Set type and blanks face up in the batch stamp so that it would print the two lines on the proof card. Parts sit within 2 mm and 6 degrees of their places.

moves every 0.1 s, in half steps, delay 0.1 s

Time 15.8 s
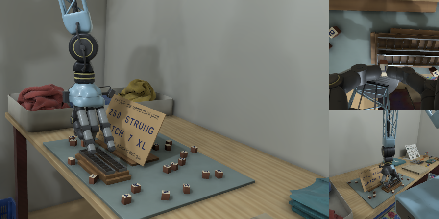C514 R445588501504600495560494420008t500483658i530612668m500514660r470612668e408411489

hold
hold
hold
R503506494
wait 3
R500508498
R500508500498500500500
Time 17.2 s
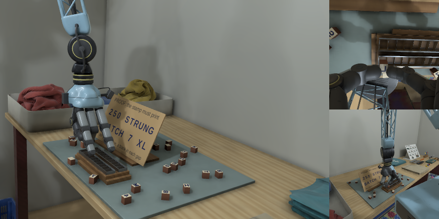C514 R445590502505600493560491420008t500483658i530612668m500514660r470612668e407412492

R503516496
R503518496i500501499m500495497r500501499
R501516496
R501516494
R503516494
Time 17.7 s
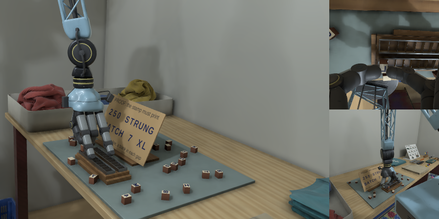C514 R445592502505600493560491421008t500483658i530610669m500514660r470610669e409414493

R503514496
R503510496
hold
hold
Rt500502499m500496498
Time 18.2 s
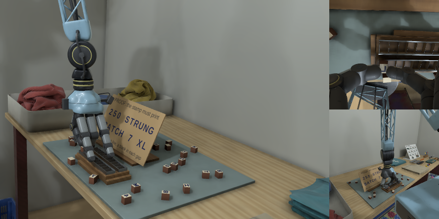C514 R445594502505600493560492420008t500483658i530609670m500514660r470609670e411415493

R501504496t500501499i500502499m500498499r500502499
R501502496t500499500i500501500m500501500r500501500
R505498495500498500500
R520494487500490500500t500499500
R536492477502480500500t500497500i500506496m500504500r500506496
R548494465502468498500i500507495r500507495
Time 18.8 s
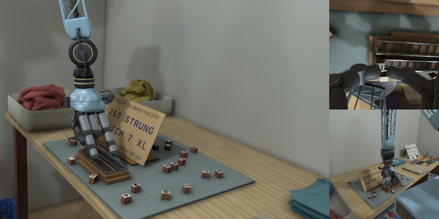C514 R446592502506600493562491422009t500482658i530609670m500514660r470609670e410414492

R554500453502460498500e494502515
R556506448504458499500i500510491r500510492e504506511
R554508447504458499500i500509492r500509492e507506505
R550506453504458499500i500509492r500508493e504504503
R544504460504458499500i500509492e500502502
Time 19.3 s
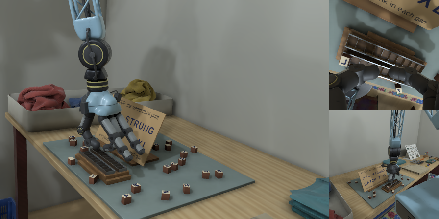C514 R461590490510600499587491452015t500480658i530617663m500518660r470620661e420413477

R542504464506458499500e499502504
R545502468506456499500i500505496r500505496
R549500471506452499500i500504496e502500500
R553502470508452501500i500502498r500502498e504504503
R560502475508448501500r500501499e505506507
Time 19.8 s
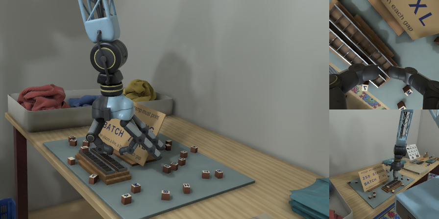C514 R473589482510599508599491492015t500479658i530624657m500518660r470624657e429414458

R576500491508436501500e516514504
R594496506510424501500e526522504
R606500522510420503500
R606506536509424505500
R589514540507440505500
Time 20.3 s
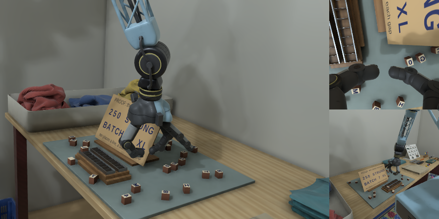C514 R496588483498598518584492553015t500479658i530625657m500518660r470625657e441423444

R568520530506458503500
R541522522504474501500
R522520517502486500500
R509512509
R504506501500500498500
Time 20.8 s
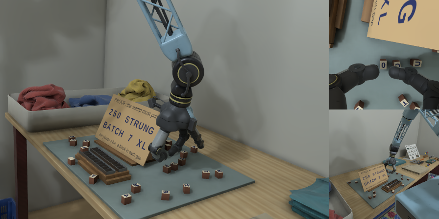C514 R508592491489597520564492576015t500479658i530625657m500518660r470625657e453436443

R503502496
hold
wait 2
R500502500
hold
R502502500
